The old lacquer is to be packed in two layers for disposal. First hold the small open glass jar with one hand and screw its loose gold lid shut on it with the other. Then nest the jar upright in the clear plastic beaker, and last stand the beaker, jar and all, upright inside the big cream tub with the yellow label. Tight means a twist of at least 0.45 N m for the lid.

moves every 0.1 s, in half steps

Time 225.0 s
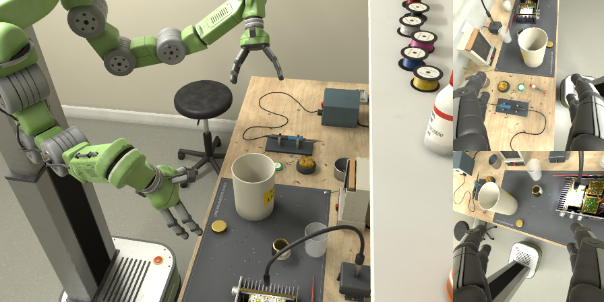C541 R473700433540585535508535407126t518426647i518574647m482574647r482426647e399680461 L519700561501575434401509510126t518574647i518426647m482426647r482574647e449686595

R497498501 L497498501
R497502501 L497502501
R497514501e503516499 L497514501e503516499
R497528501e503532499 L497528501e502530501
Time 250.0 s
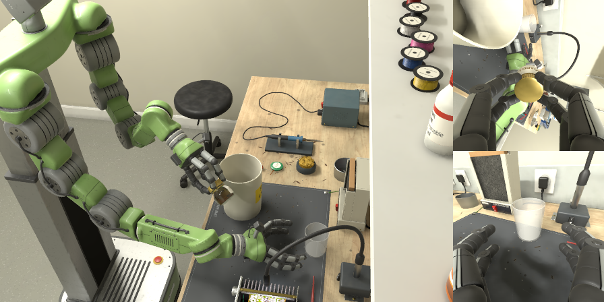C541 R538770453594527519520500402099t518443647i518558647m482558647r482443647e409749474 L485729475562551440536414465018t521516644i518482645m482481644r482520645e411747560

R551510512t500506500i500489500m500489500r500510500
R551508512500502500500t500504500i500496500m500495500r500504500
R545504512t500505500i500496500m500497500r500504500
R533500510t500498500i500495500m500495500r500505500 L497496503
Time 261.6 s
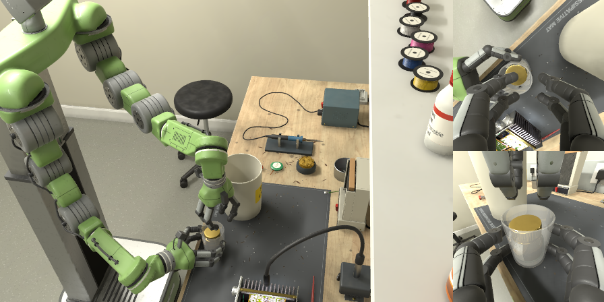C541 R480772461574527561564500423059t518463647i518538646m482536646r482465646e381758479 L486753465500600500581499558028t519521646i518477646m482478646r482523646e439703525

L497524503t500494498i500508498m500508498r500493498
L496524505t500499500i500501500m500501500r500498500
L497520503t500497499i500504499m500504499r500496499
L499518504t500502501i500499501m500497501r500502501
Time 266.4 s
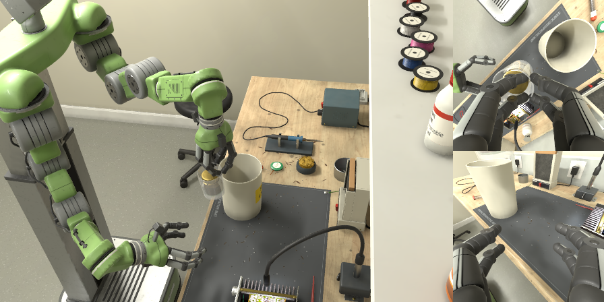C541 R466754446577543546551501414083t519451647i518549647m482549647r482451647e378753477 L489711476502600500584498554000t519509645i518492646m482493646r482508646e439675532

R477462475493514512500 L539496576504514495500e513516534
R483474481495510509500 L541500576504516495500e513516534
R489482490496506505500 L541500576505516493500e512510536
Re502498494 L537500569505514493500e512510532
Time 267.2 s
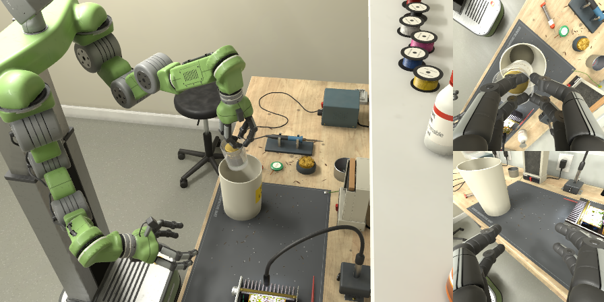C541 R463749441577550538544501410083t519451647i518549647m482549647r482451647e378751476 L504712501510599503592490538000t519509645i518492646m482493646r482508646e443680544

hold
hold
L497502501500502500500
L497510501
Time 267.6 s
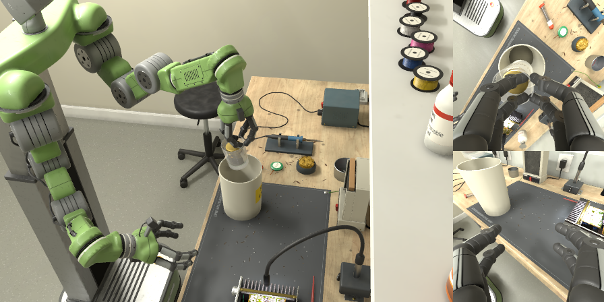C541 R463749441577550538544501410083t519451647i518549647m482549647r482451647e378751476 L504712501510599503592490537000t519509645i518492646m482493646r482508646e443680545

L497526503
L497540503501500498500t500478488i500536475m500534477
L497558503
L497570501
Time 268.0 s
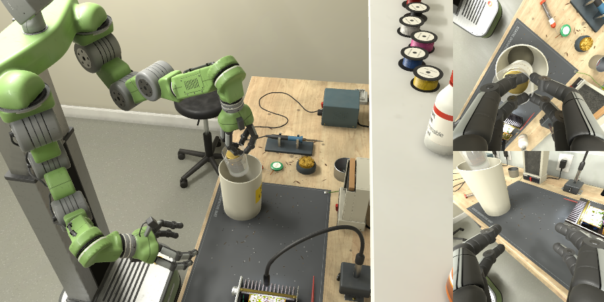C541 R463749441577550538544501410083t519451647i518549647m482549647r482451647e378751476 L504721501510599504592489537000t519509645i518493646m482493646r482508646e443689544

L499572504
L497566503e498546506
Re501496498 L499562504t499478488m500533478e497542503
L497560503
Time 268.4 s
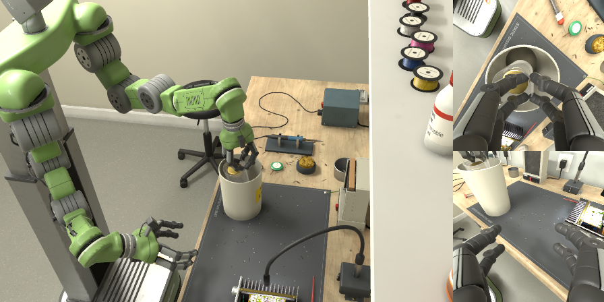C541 R463749441577550538544501410083t519451647i518549647m482549647r482451647e378750476 L504736501510599504592489537000t519508645i518493646m482493646r482508646e442700545

R497498501 L497560503
L497558503
L499556504
L499552504
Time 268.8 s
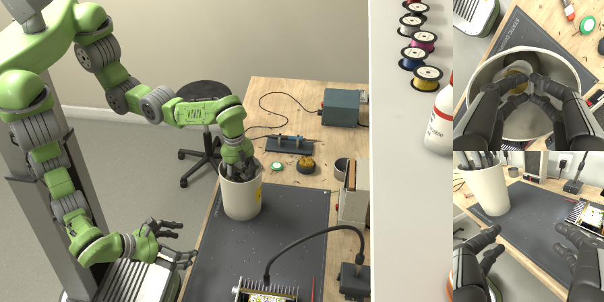C541 R463749440577550538544501410083t519451647i518549647m482549647r482451647e378750476 L504749501510599504592489537000t519509645i518493646m482493646r482508646e441711546

L499542504
L497532503
L497526501
L497520501
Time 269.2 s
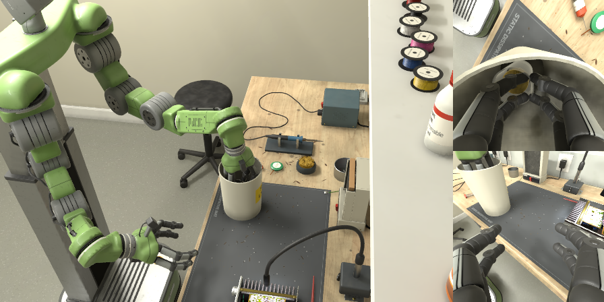C541 R463749440577550538544501410083t519451647i518549647m482549647r482451647e378750476 L504757501510599504592489537000t519509645i518493646m482493646r482508646e440716546

L497514503
L497510503
hold
hold
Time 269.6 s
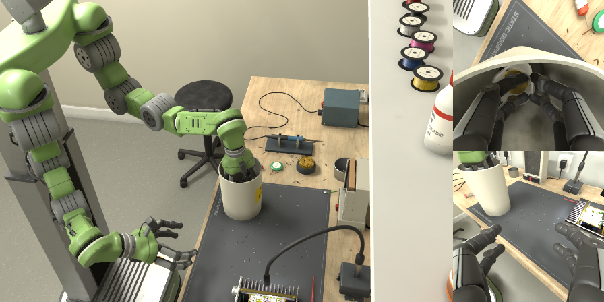C541 R463748441577550538544501410083t519451647i518549647m482549647r482451647e378750476 L504758501511599504592489537000t519509646i518493646m482493645r482509646e440717546

L497510503t499483491i500528482m500526484r500473484
R499498502 Lt500494498i500510496m500509496r500490496
Lt500501500i500499500m500499500r500500501
Lr500500499
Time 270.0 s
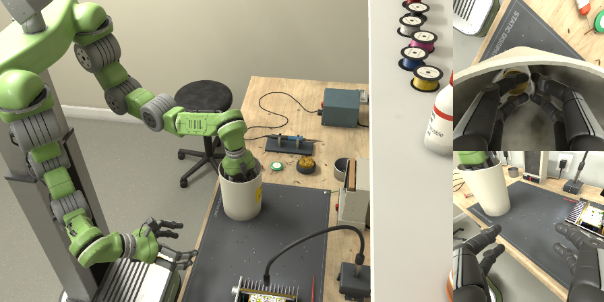C541 R463749440577550538544501410083t519451647i518549647m482549647r482451647e378750476 L504759501510599504592489537003t519511646i518492646m482493646r482511647e440718547

Lt500501499i500498500m500498500r500500499
L497498503500500500500t500501499i500498500m500498500r500501499
Lt500502499i500497500m500496500r500502499
Lt500502500i500497500m500496500
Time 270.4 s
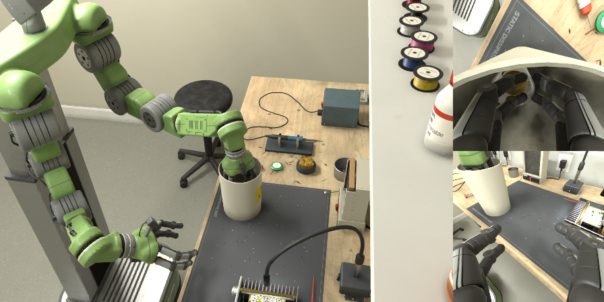C541 R463748440577550538544501410083t519451647i518549647m482549647r482451647e378750476 L504760501510599504592489537007t519513646i518489646m482491645r482512646e440718547

Lt500501500i500497500m500496500r500502500
Lt500499500r500501500
Li500499500m500497501
L497494501i500501500m500497501
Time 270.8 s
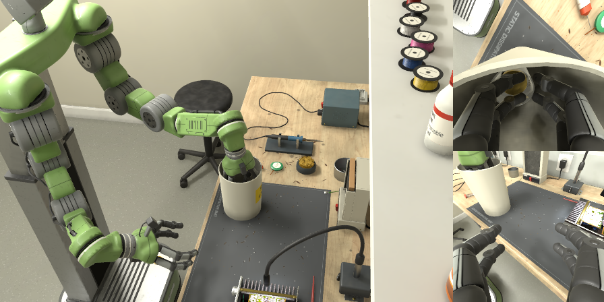C541 R463749440577550538544501410083t519451647i518549647m482549647r482451647e378750476 L504760501510599504592489537010t519513645i518487646m482489645r482514646e440718547

L497488501i500501500
L499478504m500499501
L499466504t500501500i500498500m500499500
L499448504t500502501r500501501
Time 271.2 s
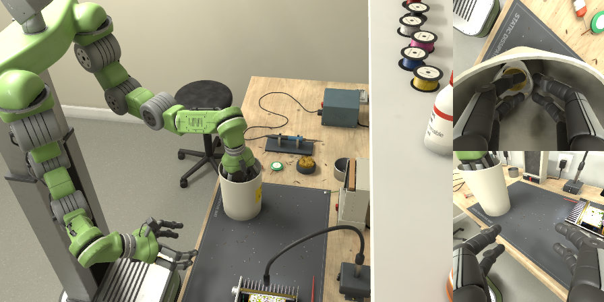C541 R463749440577550538544501410083t519451647i518549647m482549647r482451647e378750476 L504755501510599504592489537009t519513645i518487646m482486646r482514646e441715546

L497434501t499502501m500499501
L497424501i500498501m500499501
L499420504r500501500
L499424504t500501500m500499500
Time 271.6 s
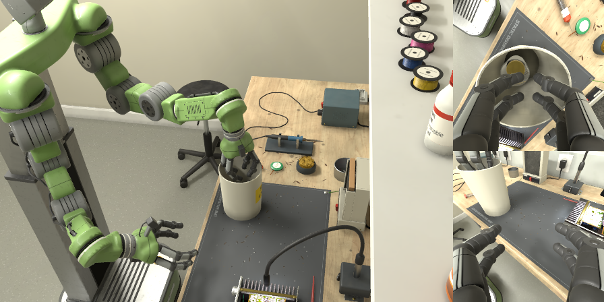C541 R463749440577550538544501410083t519451647i518549647m482549647r482451647e378750476 L504740501510599504592489537014t518515646i518485647m482485647r482515647e442705545

L499436504
L497454503
L497472503
L497486501
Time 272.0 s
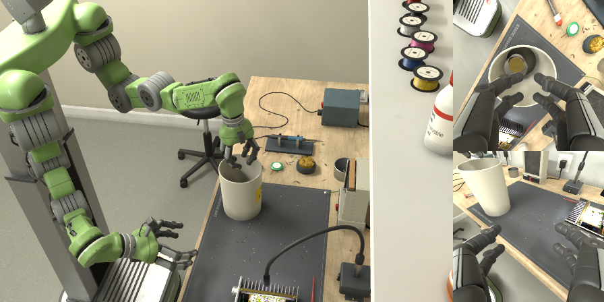C541 R463749440577550538544501410083t519451647i518549647m482549647r482451647e378750476 L504730501510599504592489537015t518515646i518485647m482484647r482516647e442696545

hold
hold
L500494511499500496500t500503500i500497500m500497500r500503500
L501488522499500491500t500509500i500491500m500491500r500509500
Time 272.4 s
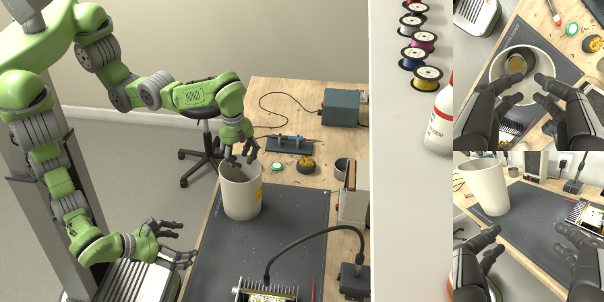C541 R463749440577550538544501410083t519451647i518549647m482549647r482451647e378750476 L504729501511599504592488537016t518516646i518484647m482484647r482516647e442696545

L499480538495500483500t500514500i500486500m500486500r500514500
L499472551494502476500t500516500i500483500m500483500r500517500e466524541
Re500496500 L501474558491502471500e460534545
L503478563491500467500t500506500
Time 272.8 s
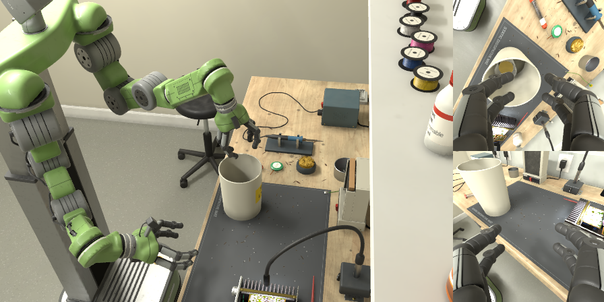C541 R463748440577550538544501410083t519451647i518549647m482549647r482451647e378750476 L505725509524597500590478537047t518532646i518469647m482469647r482531647e435702553

L503486563491500465500
L504488561492500463500
L504492559494500464500
L502492558493500466500
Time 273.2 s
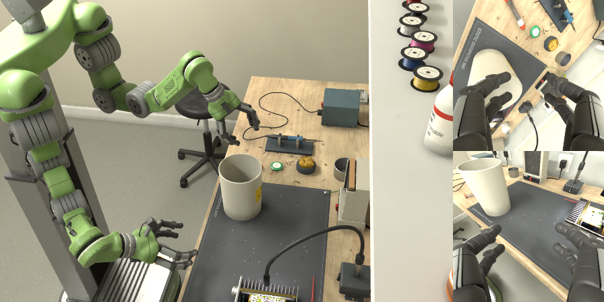C541 R463748441577550538544501410083t519451647i518549647m482549647r482451647e378750476 L507721523552585493580455539054t518535646i518465647m482465647r482535647e426717563

L502492554493502468500
L502494547493502472500
L500496534495500479500
L500496519496500488500
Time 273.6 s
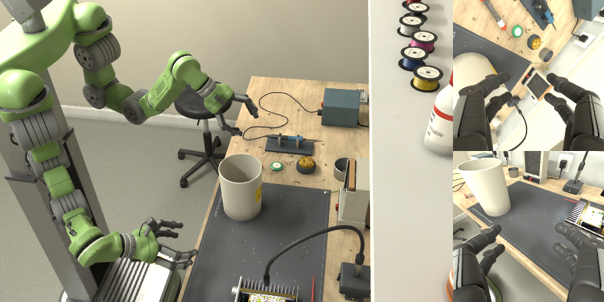C541 R463748441577550538544501410083t519451647i518549647m482549647r482451647e378750476 L508720532567573488571442541054t518535646i518465647m482465647r482535647e419728570

L499498508499500496500
hold
hold
hold
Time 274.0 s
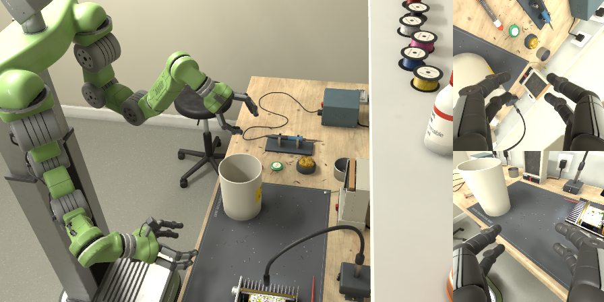C541 R463749440577550538544501410083t519451647i518549647m482549647r482451647e378750476 L508720533569571488569440541054t518535646i518465647m482465647r482535647e418729571

L499498504
hold
hold
hold
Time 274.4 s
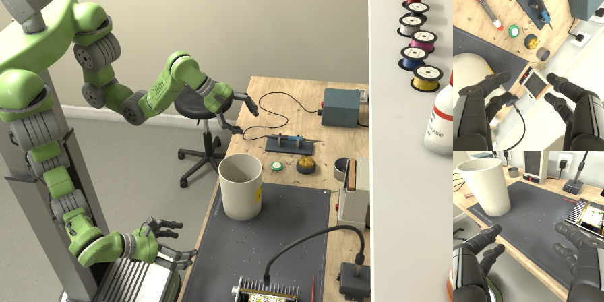C541 R463748441577550538544501410083t519451647i518549647m482549647r482451647e378750476 L508720533569571488569440541054t518535646i518465647m482465647r482535647e418729571

hold
hold
hold
hold
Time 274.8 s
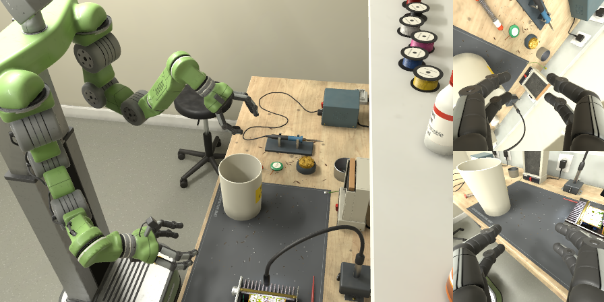C541 R463749441577550538544501410083t519451647i518549647m482549647r482451647e378750476 L508720533569571488569440541054t518535646i518465647m482465647r482535647e418729571

hold
hold
hold
hold
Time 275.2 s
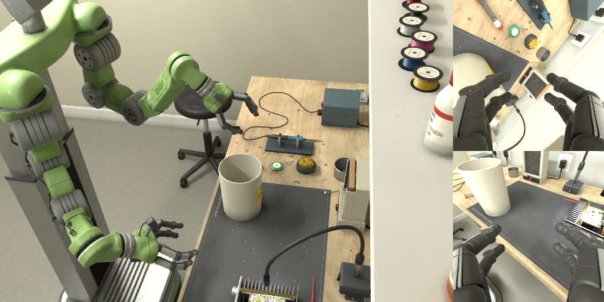C541 R463748441577550538544501410083t519451647i518549647m482549647r482451647e378750476 L508720533569571488569440541054t518535646i518465647m482465647r482535647e418729571

done
